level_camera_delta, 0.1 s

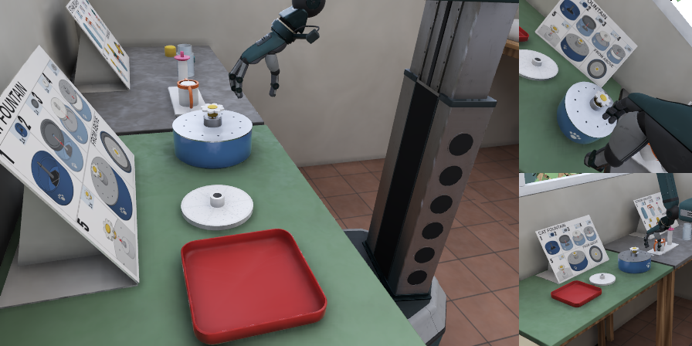R 7 323 943, 0 100 0, -98 0 -18, 66, tips 15 8 125, 21 88 126, 4 91 125. Camera 465, 2 50 86, 100 -4 0

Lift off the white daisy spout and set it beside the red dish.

R456481479500496500499t500499500i500500500m500497500
